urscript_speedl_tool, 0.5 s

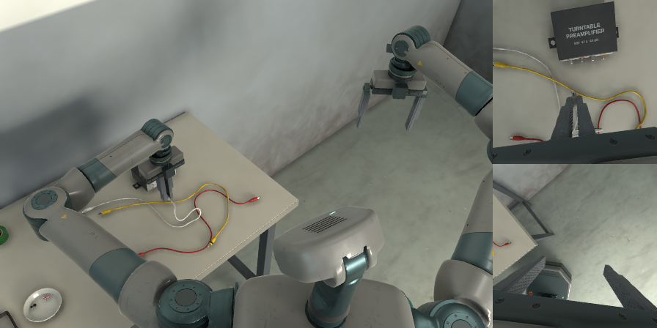R 414 827 951, 0 100 0, 100 0 -4, 128. L -219 1090 889, 0 100 -1, 74 0 67, 10. Camera 1943, 2 73 69, 100 -3 0

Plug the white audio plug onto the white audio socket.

speedl(in_tool([0.000, -0.001, 0.000, 0.00, 0.00, 0.00]), a=5) # right
rq_move(0) # right
speedl(in_tool([0.069, -0.004, 0.021, 0.00, 0.00, 0.00]), a=5) # left
rq_move(255) # left
